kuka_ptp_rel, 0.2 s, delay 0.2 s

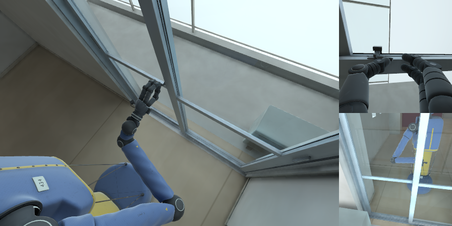R joints 28 31 -63 128 70 -35 -5, 777 -105 1019, 99 0 16, -16 0 99, 29, tips 0 -26 176, 15 26 178, -15 25 178. Torso joints 634. Camera 502 -523 1739, 23 34 -91, 57 -81 -16

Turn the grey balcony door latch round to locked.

GRIP(15.2)
